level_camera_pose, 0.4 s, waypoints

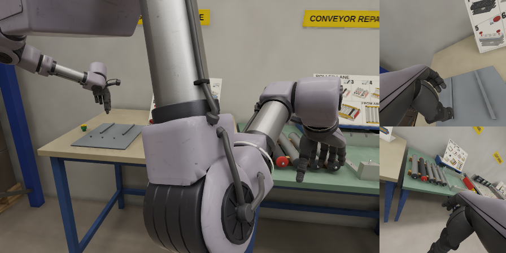R 301 278 495, 0 100 1, 71 0 71, 96, tips 15 -12 123, 26 105 124, 5 106 125, -16 106 122, -40 102 103. L -409 313 1117, 2 100 0, 30 0 -95, 44, tips 15 -17 124, 23 -76 125, 5 -76 125, -11 -40 66, -27 -38 59. Base. Camera 444, 1 33 94, 100 -2 0
R575569374500600501571500571096t500500500i500500500m500500500r500500500l500500500 L398578529502600500530500405044t500500500i500500500m500500500r500500500l500500500 B500500500

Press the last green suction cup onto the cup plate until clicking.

R575569374500600500571500571096 L360594538501600500562500422045t501500500r500500499l500500499
